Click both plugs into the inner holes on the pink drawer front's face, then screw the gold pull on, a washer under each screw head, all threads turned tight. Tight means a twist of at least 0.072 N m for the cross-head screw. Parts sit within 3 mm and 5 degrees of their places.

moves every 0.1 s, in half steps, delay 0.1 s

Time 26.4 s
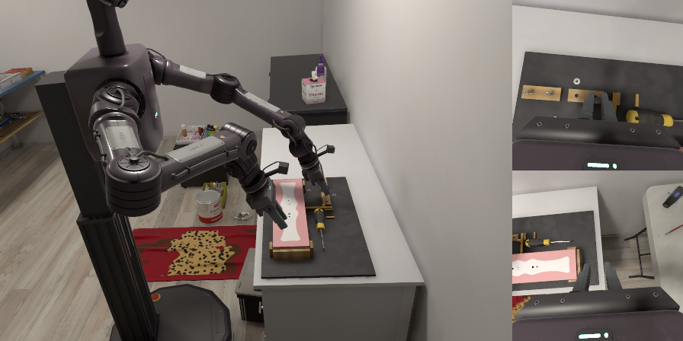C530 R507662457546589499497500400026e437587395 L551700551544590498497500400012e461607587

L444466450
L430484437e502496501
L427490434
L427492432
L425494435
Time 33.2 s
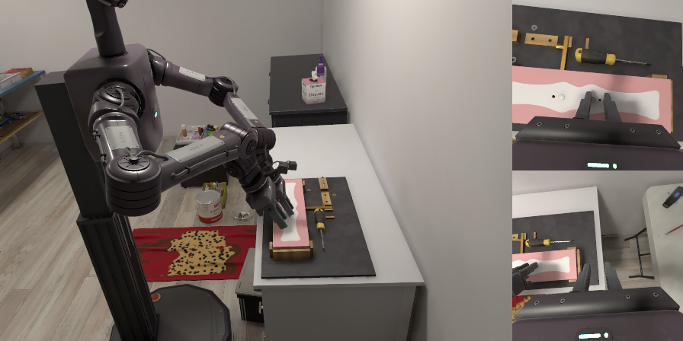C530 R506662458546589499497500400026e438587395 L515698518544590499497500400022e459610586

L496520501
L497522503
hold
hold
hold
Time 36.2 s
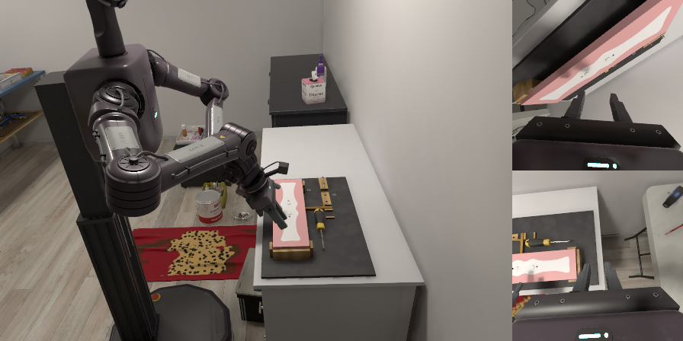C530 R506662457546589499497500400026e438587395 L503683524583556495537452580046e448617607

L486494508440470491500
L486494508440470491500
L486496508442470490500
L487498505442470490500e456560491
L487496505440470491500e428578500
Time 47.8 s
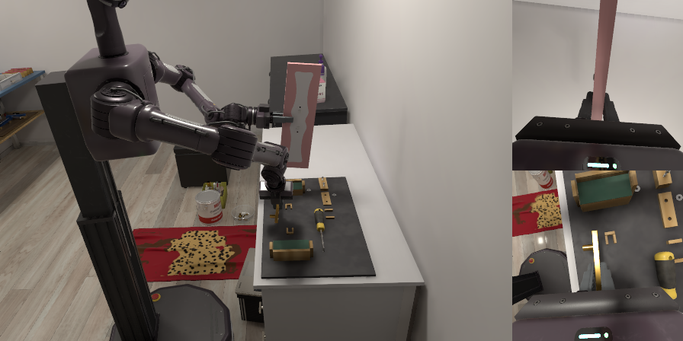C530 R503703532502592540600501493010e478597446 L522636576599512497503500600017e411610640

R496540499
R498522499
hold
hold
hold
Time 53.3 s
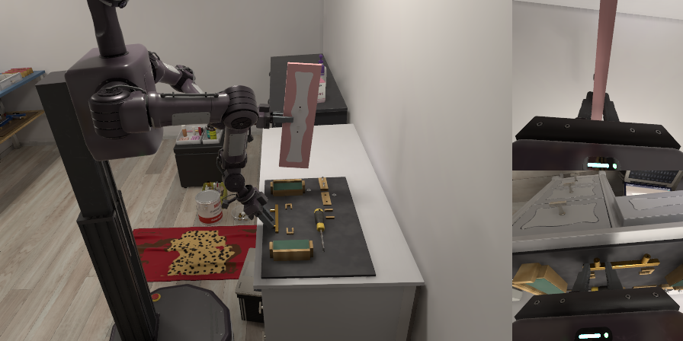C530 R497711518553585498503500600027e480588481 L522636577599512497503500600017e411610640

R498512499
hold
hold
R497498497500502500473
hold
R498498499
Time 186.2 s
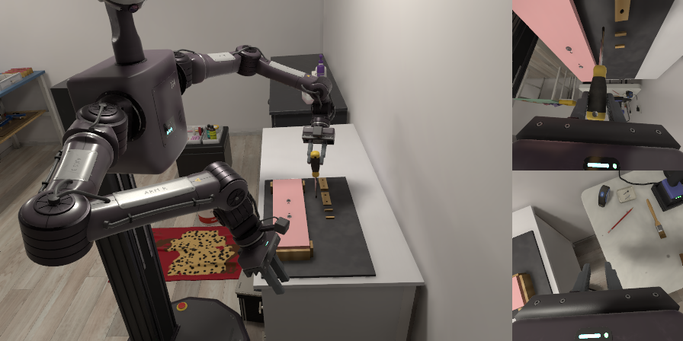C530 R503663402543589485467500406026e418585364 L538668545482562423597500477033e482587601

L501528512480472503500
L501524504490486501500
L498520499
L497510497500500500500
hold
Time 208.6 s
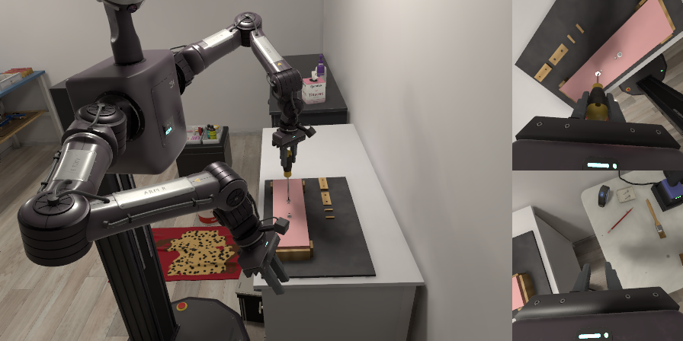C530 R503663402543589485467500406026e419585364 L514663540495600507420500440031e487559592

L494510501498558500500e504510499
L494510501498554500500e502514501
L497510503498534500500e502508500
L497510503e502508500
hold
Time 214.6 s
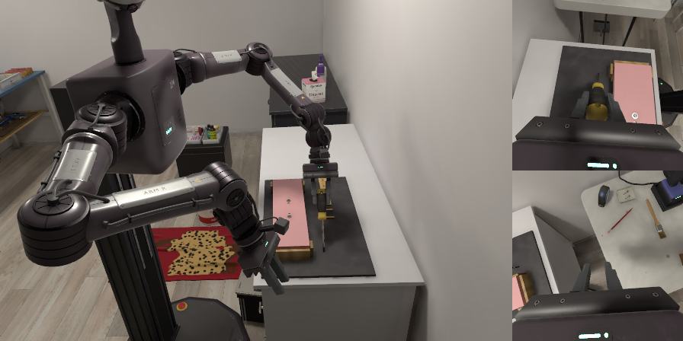C530 R503663402543589485467500406026e418584364 L539684508498583444400500504032e492584589

L501548537
L500552533
L499554529
L499554521
L499554519
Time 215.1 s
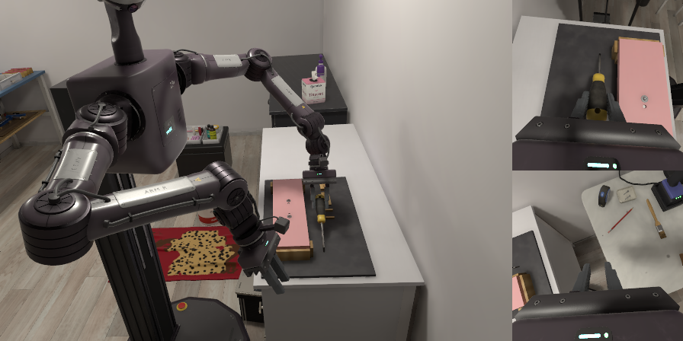C530 R503663402543589485467500406026e419584364 L539697518497584446400500504032e491589589

L498548515
L496538509
L498530507
L499524502
L497516503
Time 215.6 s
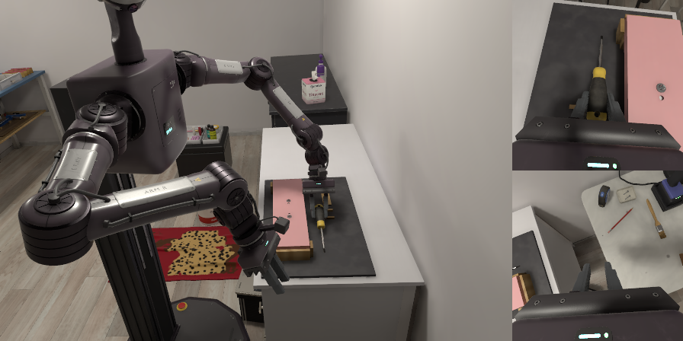C530 R503663402543589485467500406026e419584364 L540709521498584445400500504032e492596586

hold
L498502499
hold
L498502499
L498506499
L498508499504500501515
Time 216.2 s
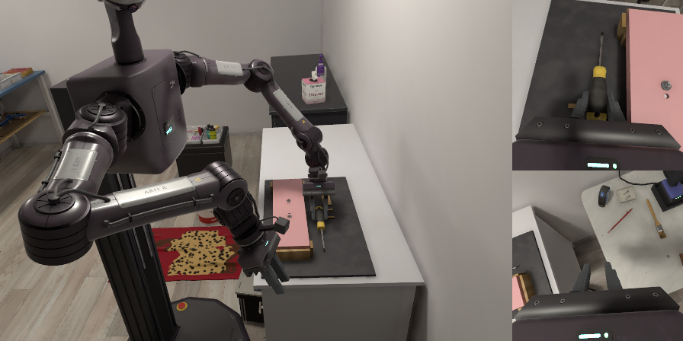C530 R503663402543589485467500406026e419584364 L540711522498584445400500504031e492597585

hold
hold
hold
hold
hold
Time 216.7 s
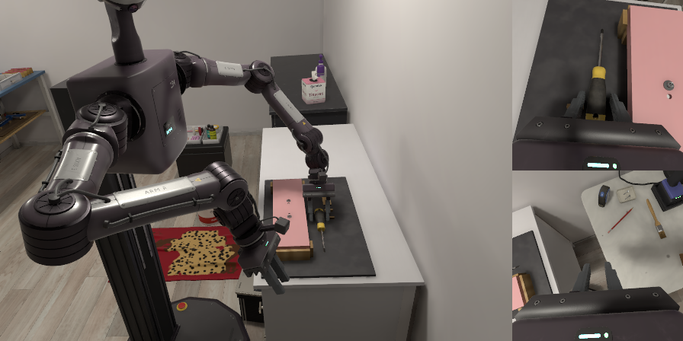C530 R503663402543589485467500406026e418584364 L539712522497584446400499504046e492598584

L499494502
L499474502
L499448502
L498420500
L496404501500500500488
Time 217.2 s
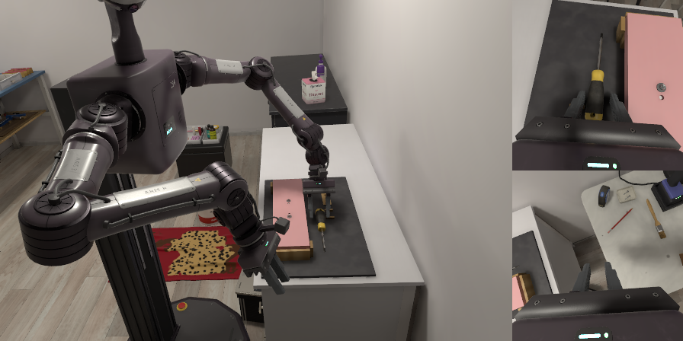C530 R503663402543589485467500406026e418584364 L540707522498585447400500504046e492594587

L492404500500496500500
L484418502498488500500
L478444504497466503500
L474468505495446503500
L466480505493436504500e448504553
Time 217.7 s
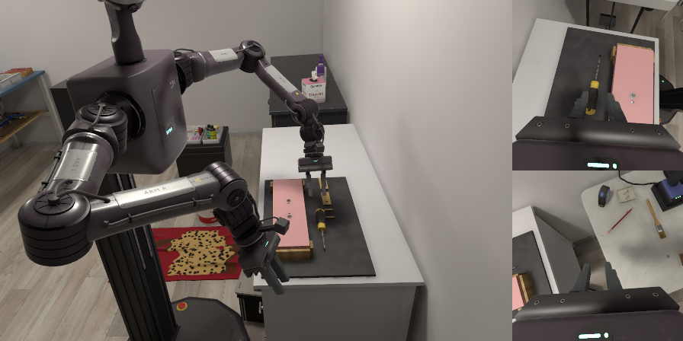C530 R503663402543589485467500406026e418584364 L537684522504584446400499491034e484583599

L462486506493434504500e450502546
L462490506486436503500
L464492505480438503500
L466494505476440502500
L466496505473440501500
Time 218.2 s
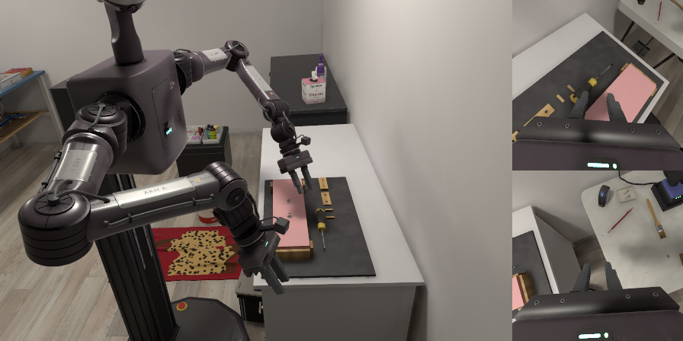C530 R503663402543589485467500406026e419585364 L528681523534579449424491436034e469585612

L465496507473440501500
L463498508473440501500
L463500508473440499500
L463500508468442498500
L462500506462448497500
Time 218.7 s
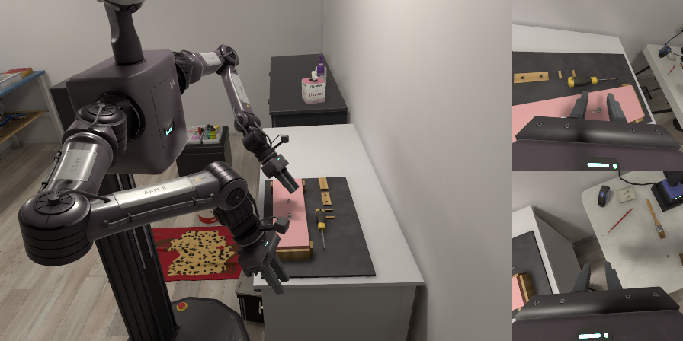C530 R503663402543589485467500406026e419585364 L518680524561567458470471409034e460590616

L462498506457452493500
L463498508454452491500
L463500509454452489500e501592463
L465500509454452489500e477602460
L465502509456454489500e457602462
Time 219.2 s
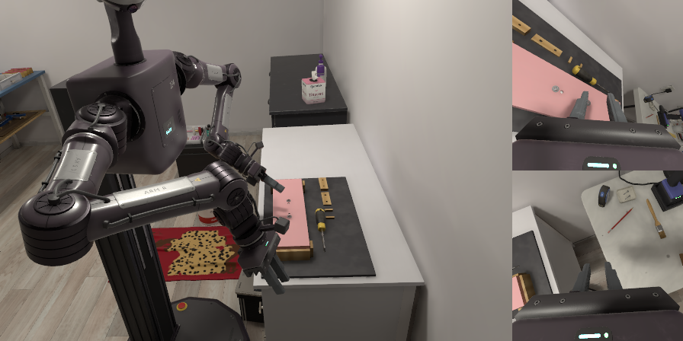C530 R503663402543589485467500406026e419585364 L508681526581549468508437423034e461607610

L469504508460462488500e443586471
L471504507464470489500e423568483
L473504507466476490500e408554489
L467508507460474488500e392552482
L461514508452472483500e380552467
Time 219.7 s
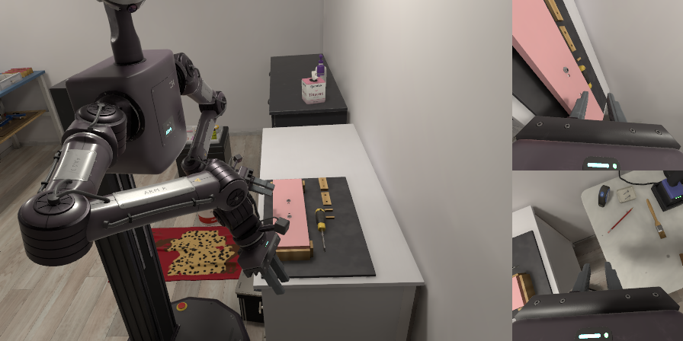C530 R503663402543589485467500406026e419585364 L499682528593532483522412457034e444628604

L464524511452472481500e387548453
L471536509456474482500e406542442
L487556505470484489500e425534441
L500574502489494497500e441526447
L517574502e459522453
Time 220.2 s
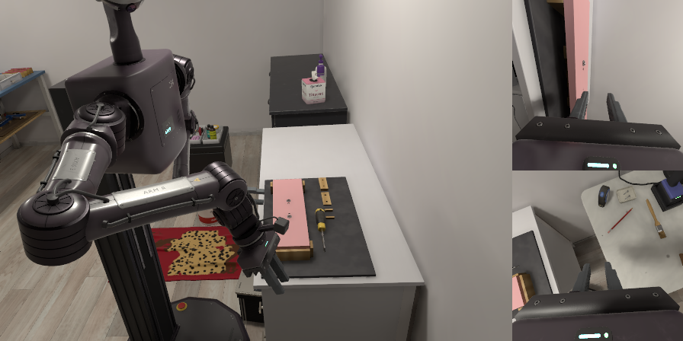C530 R503663402543589485467500406026e419584364 L492691530599513496512401499034e416640591

L529560501e474518457
L523538502e489512472
L509514502
hold
hold
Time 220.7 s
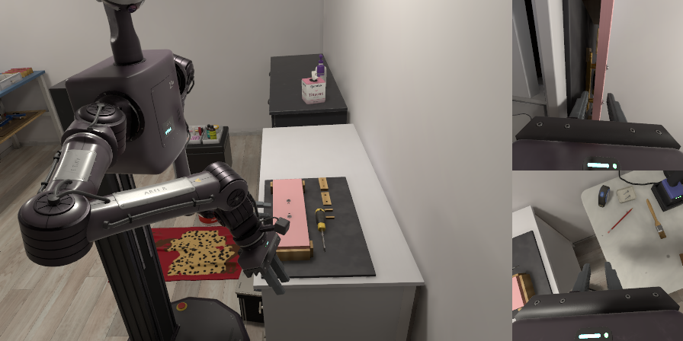C530 R503663402543589485467500406026e419585364 L497704530599512497512401499034e410644581

L525498500
L549498500
L553498499
L541500500
L521500501
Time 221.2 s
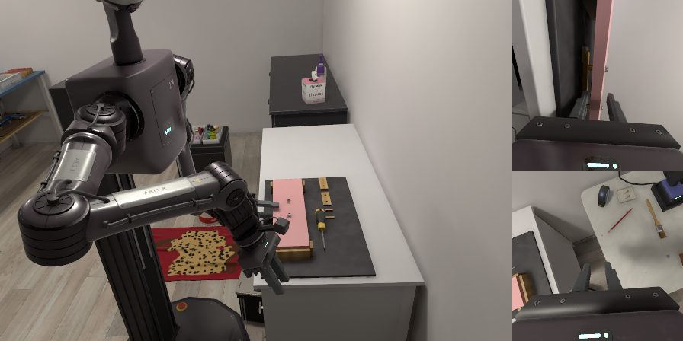C530 R503663402543589485467500406026e419585364 L505704529599513497513401499034e414645581

hold
hold
L497498503500500500466
hold
hold
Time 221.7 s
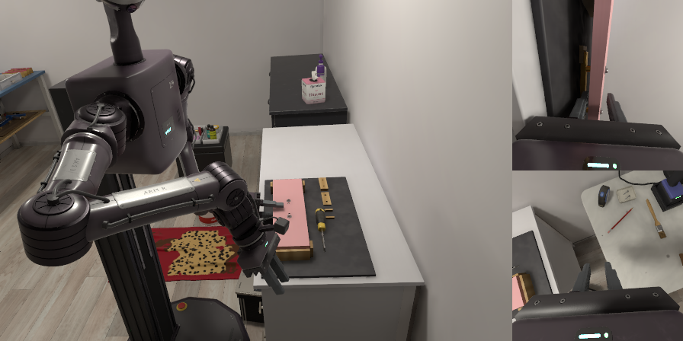C530 R503663402543589485467500406026e419585364 L508704529599513497513401499034e415645581

hold
L500498500
hold
hold
hold
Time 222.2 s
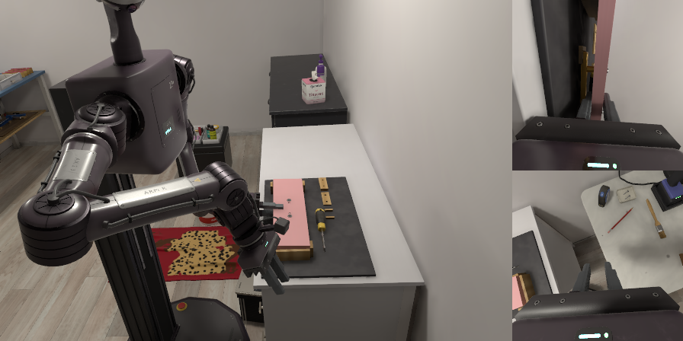C530 R503663402543589485467500406026e419585364 L508704529599510497510401499019e415646580

L500496500499500502500
L500492500499500496500
L500486500500498492500
L500482500499498490500
L500476500500500492500
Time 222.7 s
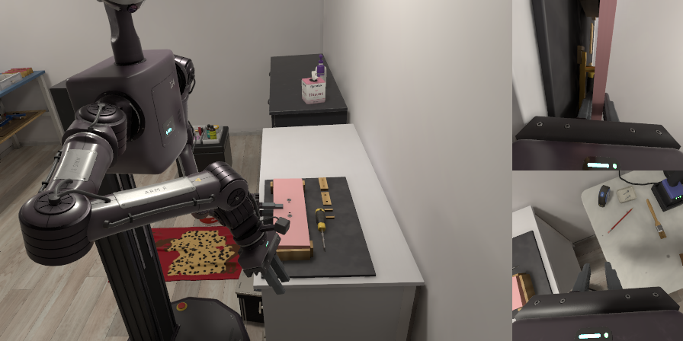C530 R503663402543589485467500406026e419585364 L508703529600505497505400500017e415647578

L502468501
L499460504498498509500
L499444504497498519500
L504420507481500515500
L511402512464498505500
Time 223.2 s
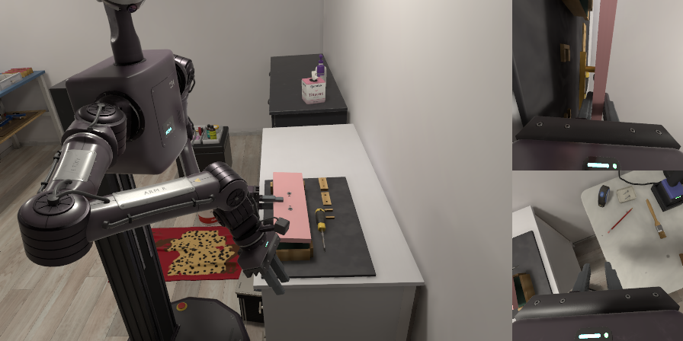C530 R503663402543589485467500406026e419585364 L509692530599513497513401502017e414641589

L516394512454494499500
L516392514452494500500e509470541
L517398516452494500500e512470538
L519406518450494498500e512472532
L521414517448492499500
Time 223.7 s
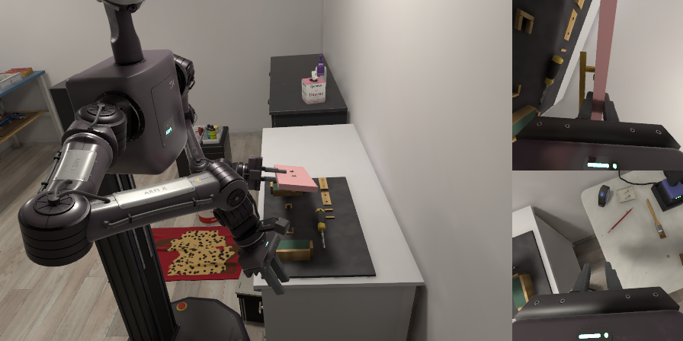C530 R503663402543589485467500406026e419585364 L513665534599515497514412545017e416632601

L521420517446492499500
L521428517446494499500
L521436519448494499500
L521444519446492499500
L521454519446492499500
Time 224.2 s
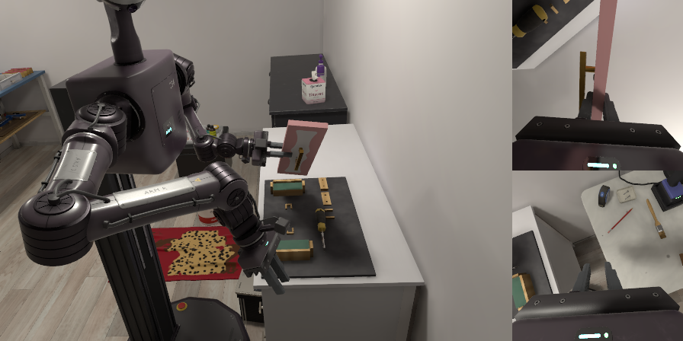C530 R503663402543589485467500406026e419585364 L519648538599514497511442580017e418627606

L519462518446492499500
L517470516446494499500
L511478512446494499500e511486510
L504488507446492499500e504498501
L496496499448492499500
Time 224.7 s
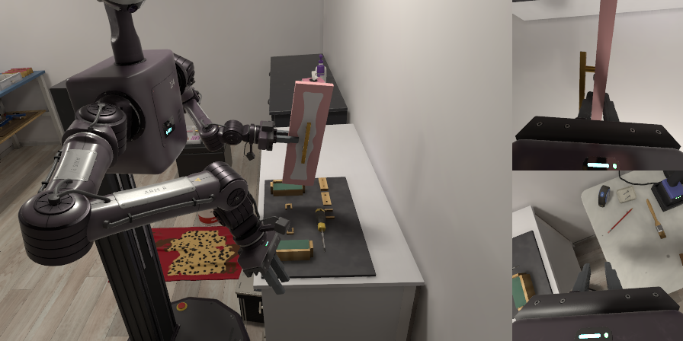C530 R503663402543589485467500406026e419585364 L524639542599514496505490599017e420622610

L488506495448492499500
L481516489446494499500
L478526485447494501500
L475534484447494501500
L475540484447494501500
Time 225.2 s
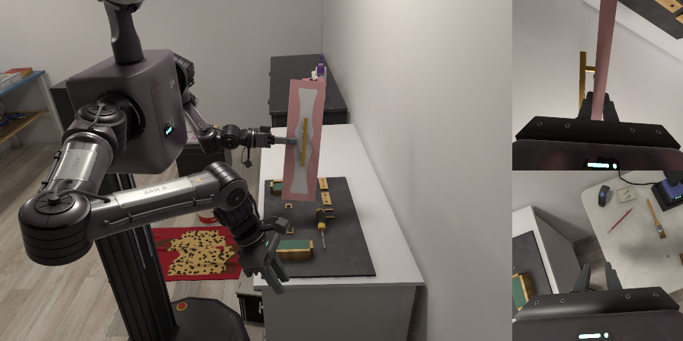C530 R503663402543589485467500406026e419585364 L521644539599513497497545589017e414627605

L473550482447494501500
L473560482447494501500
L475566484447494501500e479522468
L475572484447494501500e481522468
L478580485447494501500e480526462
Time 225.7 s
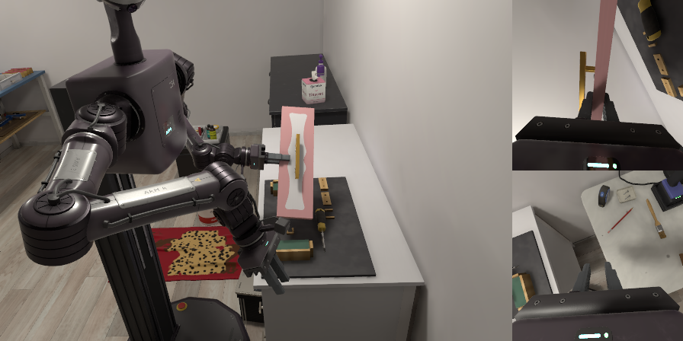C530 R503663402543589485467500406026e419584364 L515658535599513497492580559017e408632598

L478590485449494503500e481528457
L478594487453494502500e484528453
L480594487455494501500e487528450
L483592490461494502500e493528448
L488586493471496501500
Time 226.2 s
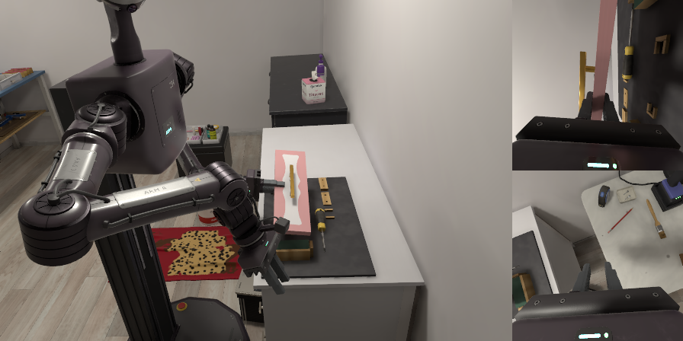C530 R503663402543589485467500406026e419585364 L510683530599513497488598514017e403639586

L493566498485498500500
L496546501
L498528500
L498516500
L499506502
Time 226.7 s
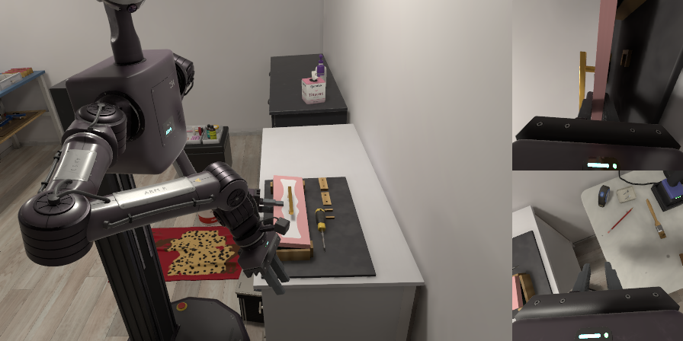C530 R503663402543589485467500406026e419585364 L508701529599513497487599501017e403644577

hold
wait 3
L499498504
hold
L499500504
hold
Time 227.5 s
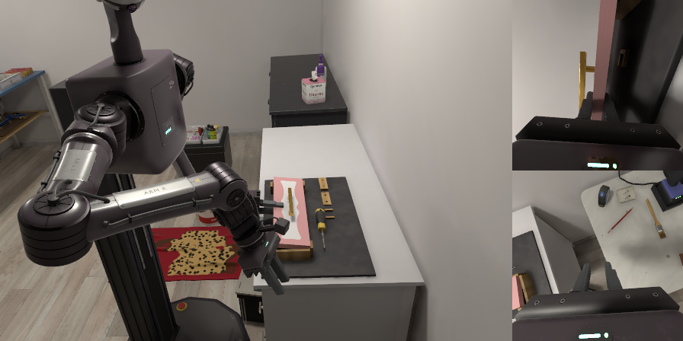C530 R503663402543589485467500406026e419585364 L508702529599513497487599500017e403644576

hold
hold
L499500502500500502534
hold
hold
hold
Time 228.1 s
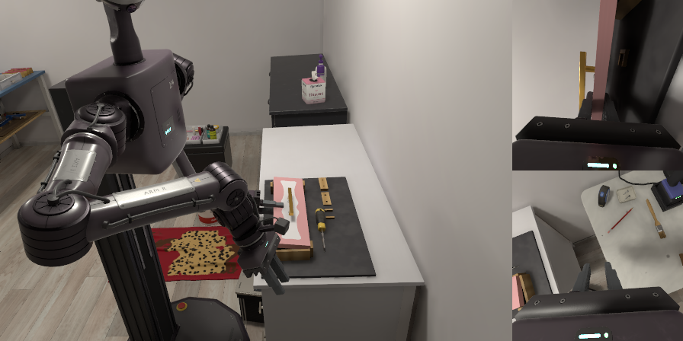C530 R503663402543589485467500406026e419585364 L508702529599513497487599500017e403644576

hold
hold
hold
hold
L480500503
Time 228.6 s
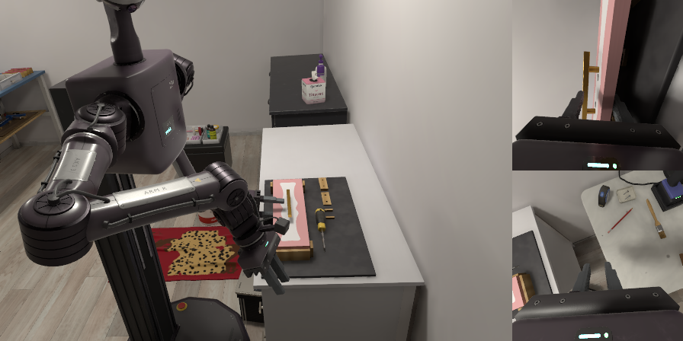C530 R503663402543589485467500406026e419585364 L508702529599513497487599501051e403644576

L450498505
L431482505
L435458504e468472527
L449432503e473466540
L462408504e477460545
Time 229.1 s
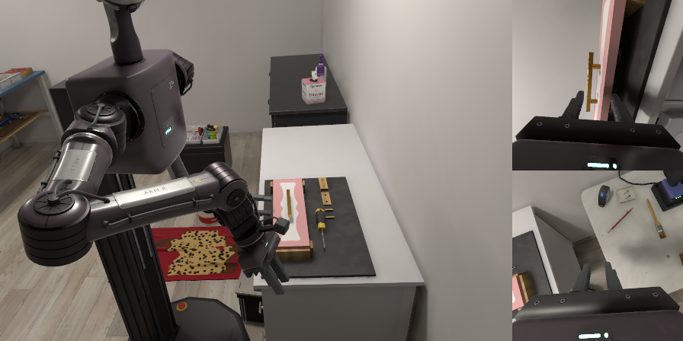C530 R503663402543589485467500406026e419585364 L496697530599513497487599501051e396639580

L474420505e483466537
L488460503e494484516
hold
hold
hold
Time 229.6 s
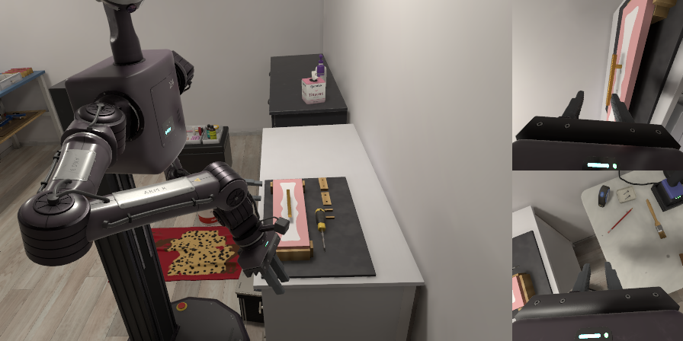C530 R503663402543589485467500406026e419585364 L490683530599514497486599501051e393632587

hold
hold
hold
hold
hold
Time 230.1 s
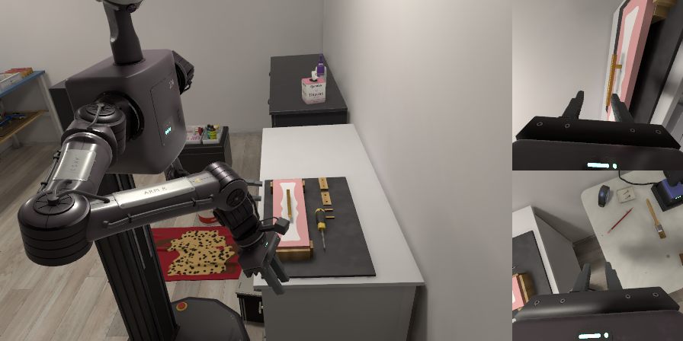C530 R503663402543589485467500406026e419585364 L490683530599513497487599501051e393632587

hold
hold
hold
hold
hold
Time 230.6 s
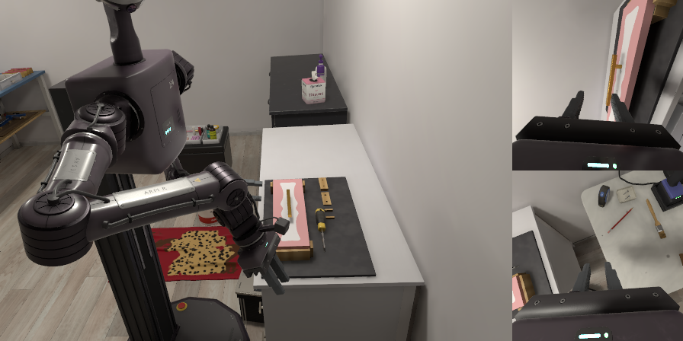C530 R503663402543589485467500406026e419585364 L490683530599513497487599501051e393632587

done
